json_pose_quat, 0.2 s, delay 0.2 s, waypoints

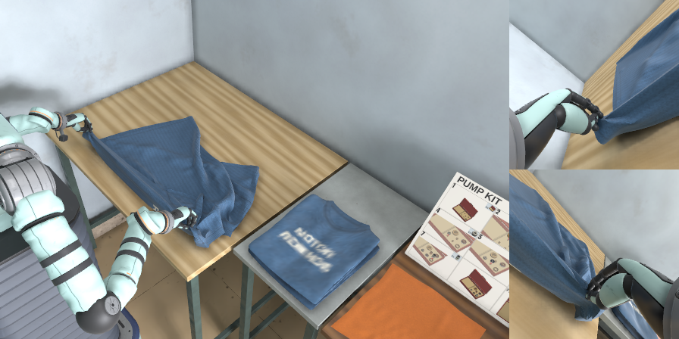R 383 -289 80, 30 0 -95, 95 0 30, 0, tips 11 36 103, 16 48 104, 4 49 105. L 383 299 80, 30 7 -95, -93 -20 -30, 0, tips 13 -50 97, 20 -51 107, 4 -37 101. Base. Camera -125 -1027 1174, 53 49 -69, 71 -70 5
{"right": {"position": [0.383, -0.289, 0.080], "rotation": [0.106, 0.698, 0.700, 0.107], "gripper": 0.000, "thumb": [0.011, 0.036, 0.103], "index": [0.016, 0.048, 0.104], "middle": [0.004, 0.049, 0.105]}, "left": {"position": [0.383, 0.299, 0.080], "rotation": [0.120, -0.768, 0.622, -0.095], "gripper": 0.000, "thumb": [0.013, -0.050, 0.097], "index": [0.020, -0.051, 0.107], "middle": [0.004, -0.037, 0.101]}, "base": [0.000, 0.000, 0.000]}

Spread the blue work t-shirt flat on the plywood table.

{"right": {"position": [0.370, -0.289, 0.064], "rotation": [0.100, 0.699, 0.701, 0.099], "thumb": [0.016, 0.062, 0.088], "index": [0.017, 0.029, 0.095], "middle": [0.004, 0.038, 0.100]}, "left": {"position": [0.371, 0.299, 0.064], "rotation": [0.110, -0.770, 0.623, -0.087], "thumb": [0.016, -0.062, 0.089], "index": [0.016, -0.027, 0.094], "middle": [0.004, -0.036, 0.100]}, "base": [-0.001, 0.000, 0.000]}
